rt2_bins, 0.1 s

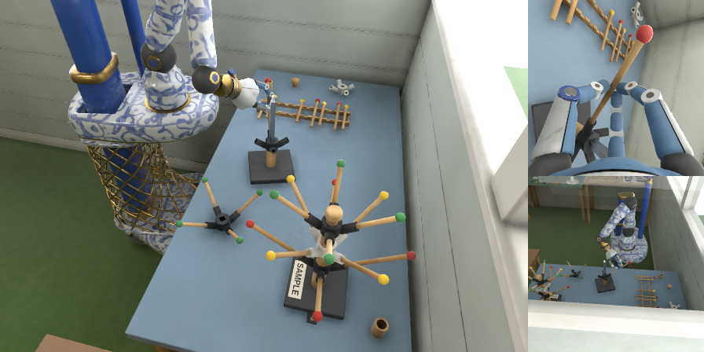R 423 -113 176, 63 51 -58, 77 -30 56, 8, tips 0 -19 147, 8 4 147, -6 5 146. Base. Camera 470 -1069 819, -4 70 -71, 100 7 1

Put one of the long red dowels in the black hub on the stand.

0 126 127 129 128 128 128 234 128 127 128 129 128 128 128 128 128 128 128 128
